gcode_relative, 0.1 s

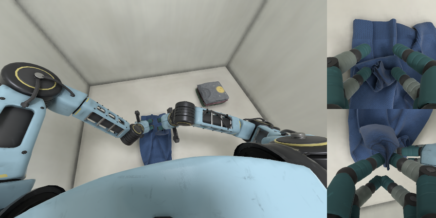R 324 -58 956, 27 24 -93, -7 97 23, 0, tips 18 -1 131, 19 15 131, -19 4 131, -19 -5 132. L 388 40 855, 51 -23 -83, -12 -97 20, 27, tips 19 22 131, 19 -22 131, -19 -23 131, -19 22 131. Base. Camera 118 -13 1480, 49 -10 -87, -19 -98 0

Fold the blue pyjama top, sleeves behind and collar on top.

T2 G91 G1 X-1.6 Y0.3 Z2.3 A0.1 B0.3 C0.0 S27.2
